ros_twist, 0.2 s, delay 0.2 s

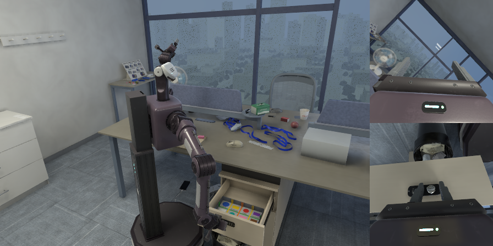R 201 -408 87, 57 42 -70, -59 81 0, 40. L 294 440 999, 56 77 30, 46 -60 65, 110. Base. Camera -386 -1378 1179, 35 86 -38, 92 -40 -5

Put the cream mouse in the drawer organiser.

right_twist: {linear: {x: -0.041, y: -0.030, z: 0.116}, angular: {x: -0.16, y: 0.22, z: 0.00}}
right_gripper: {position: 0.080}
left_twist: {linear: {x: -0.002, y: -0.002, z: 0.001}, angular: {x: 0.00, y: 0.00, z: 0.00}}
left_gripper: {position: 0.110}
cmd_vel: {linear: {x: 0.000, y: 0.000}, angular: {z: 0.00}}
